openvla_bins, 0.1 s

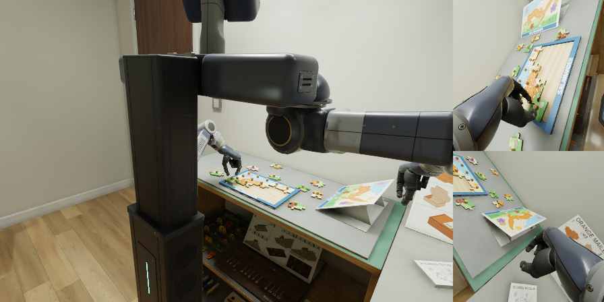R 505 132 692, -3 93 35, 30 -33 89, 12, tips 15 28 125, 15 66 126, 6 44 74, -10 40 66, -21 39 60. L 27 101 1112, 0 94 33, -99 4 -13, 11, tips 15 -28 124, 15 -66 125, 7 -43 74, -10 -40 66, -22 -39 59. Base. Camera 518, 4 -95 -32

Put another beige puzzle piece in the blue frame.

128 128 128 128 128 128 31 128 128 128 128 128 128 128 128 128 128 128 128 128 128 128 128 132 129 128 128 128 23 128 125 128 128 130 128 128 128 128 128 128 128 128 128 128 128 128 128
